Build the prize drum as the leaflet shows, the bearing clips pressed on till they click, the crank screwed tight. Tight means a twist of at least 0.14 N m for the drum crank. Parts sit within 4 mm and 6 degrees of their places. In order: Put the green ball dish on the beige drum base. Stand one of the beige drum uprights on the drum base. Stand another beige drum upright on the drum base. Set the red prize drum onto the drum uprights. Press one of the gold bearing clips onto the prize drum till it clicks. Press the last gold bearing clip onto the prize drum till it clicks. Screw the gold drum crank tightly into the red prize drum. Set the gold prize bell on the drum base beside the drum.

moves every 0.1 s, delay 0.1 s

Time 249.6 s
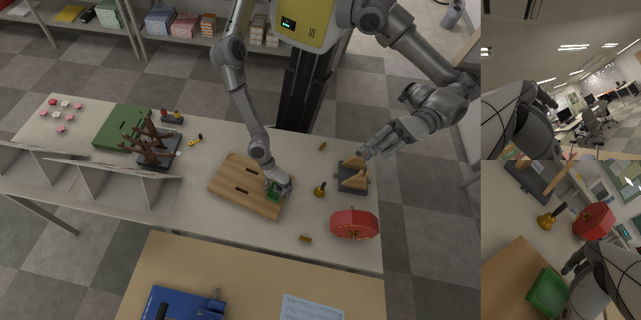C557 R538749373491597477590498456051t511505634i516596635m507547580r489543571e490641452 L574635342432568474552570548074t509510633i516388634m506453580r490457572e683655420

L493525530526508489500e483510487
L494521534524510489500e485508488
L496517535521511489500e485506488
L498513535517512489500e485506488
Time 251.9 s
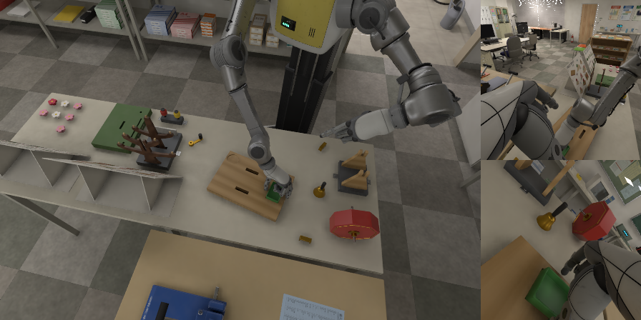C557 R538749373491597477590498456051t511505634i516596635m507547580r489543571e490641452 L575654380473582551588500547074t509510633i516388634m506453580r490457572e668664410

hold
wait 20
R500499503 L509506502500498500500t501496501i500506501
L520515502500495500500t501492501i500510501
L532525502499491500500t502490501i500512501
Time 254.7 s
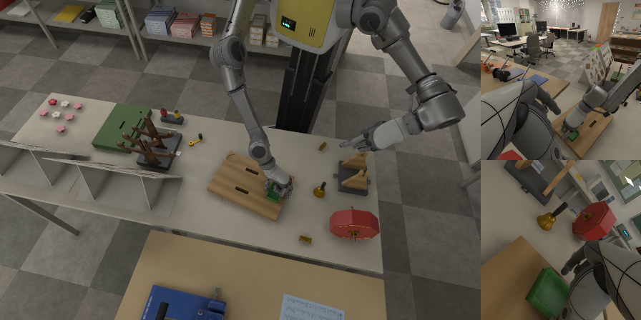C557 R538749373490597477590499456051t511505634i516596635m507547580r489543571e489642452 L592668379464582544578500563051t511496634i516404635m506453580r490457572e678673430

R500496504 L549541502499479498500t502490500i500511500e508521560
R500486506 L549541502499479498500t502490500i500511500e504518557
R499474510501502499500 L549541502499480498500t502491500i500505500e499516554
R493463519503505498500 L548540502499480498500t502492500i500505500e495515549
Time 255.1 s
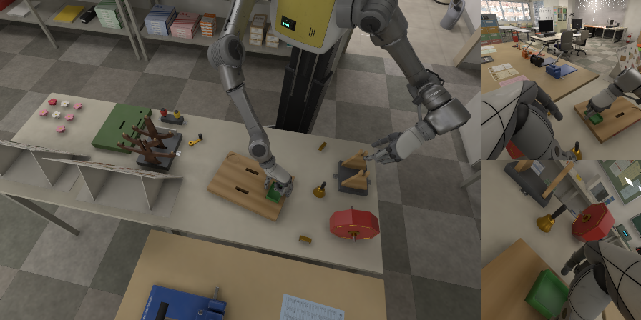C557 R538746374490597477590498456051t511505634i516596635m507547580r489543571e486640453 L613686378454583531555500583033t513485634i516418635m506453580r490457572e683682456

R484457528505508497500 L545541502499481498500t501493500i499504500e491514543
R472458536506511496500e444479524 L535541503499484498500t499499499i500507499r500500499e487514535
R463464541508513495500e443481531 L524540503500487498500t501485497i502521495m500500497r500500497e484514527
R457470544509514494500 L509536504500490498500t500499500i500501500m501500500r499500500e482515519
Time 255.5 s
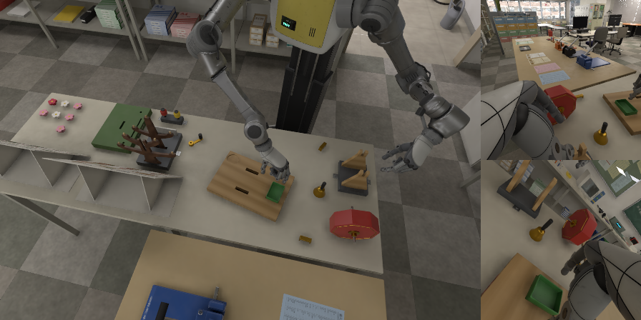C557 R531729384492598483584498445051t511505634i516597635m507547580r489543571e465632461 L631703377449584517531500595022t514476634i516423635m506453580r490457572e680688476

R456473545509515493500 L498529504500494499500t500496500i500502500e483515512
R455476545509516493500 L495516502499497499500t499505501i499489502m500500502r500500501e489510505
R453477546510517492500 L497505501
R453477546509517491500
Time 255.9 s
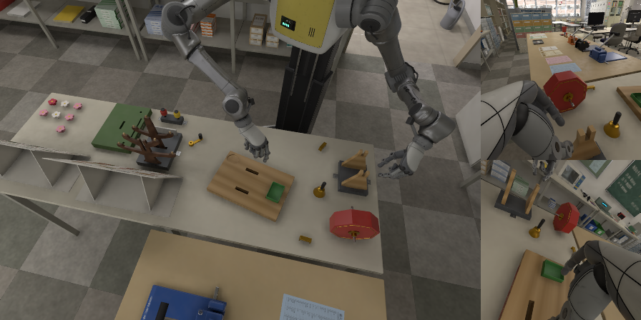C557 R513717403499600496569498428051t511505634i516597635m507547580r489543571e442627479 L633716378448585511521500598015t515472634i517429635m507453580r489457571e674693483

R453477546509518490500
R452477547508519489500
R452477547508519489500e473474562
R452478547507518488500e480470562
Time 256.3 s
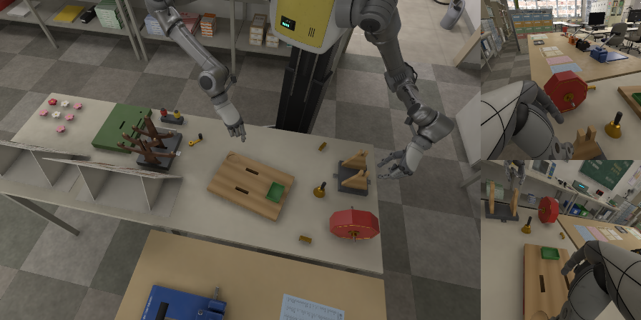C557 R494707422513599505547498412051t511505634i516597635m507547580r489543571e426620505 L633716378449585511521500598020t515474634i517424635m507453580r489457571e673693483

R452478546506518488500e485467563
R452478547505518488500e491465564
R454478546504517488500e498461558
R463482538503514491500e503464542
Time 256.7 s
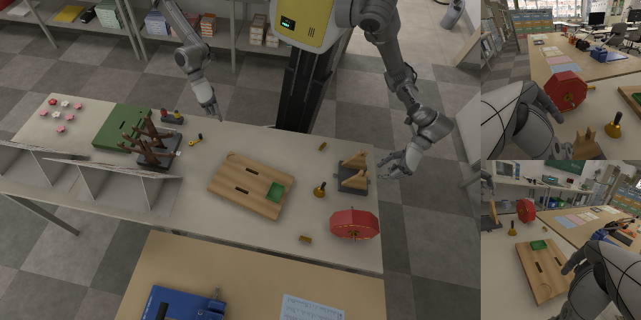C557 R474697442532595506522499402051t511505634i516597635m507547580r489543571e419608533 L633716378449585511521500598020t514474634i517424635m507453580r489457571e673693483

R472487529502511493500
R476489524502508494500
R475489523502508495500
R470486528501510494500
